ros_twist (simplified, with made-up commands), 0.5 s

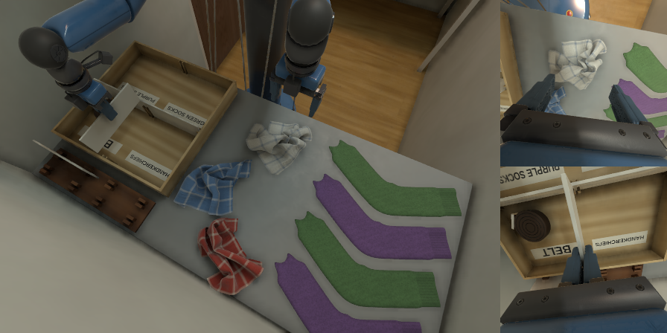R 508 -164 159, 0 0 -100, -4 100 0, 9. L 268 284 206, 0 0 -100, 0 100 0, 94. Base. Camera 647 399 731, -31 -22 -93, -49 87 -4

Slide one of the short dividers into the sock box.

right_twist: {linear: {x: 0.003, y: -0.002, z: -0.020}, angular: {x: 0.00, y: 0.00, z: -0.02}}
right_gripper: {position: 0.000}
left_twist: {linear: {x: 0.000, y: 0.000, z: 0.000}, angular: {x: 0.00, y: 0.00, z: 0.00}}
left_gripper: {position: 0.094}
cmd_vel: {linear: {x: 0.000, y: 0.000}, angular: {z: 0.000}}
